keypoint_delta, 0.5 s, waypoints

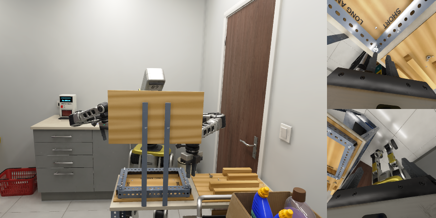R -323 437 1320, 18 98 7, -81 11 57, 110. L 153 517 1027, 0 100 0, 81 1 59, 24. Base. Camera 631, 0 17 98, 100 -3 0

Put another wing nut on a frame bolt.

R500500500 L545498531477500518524501485 B500500500
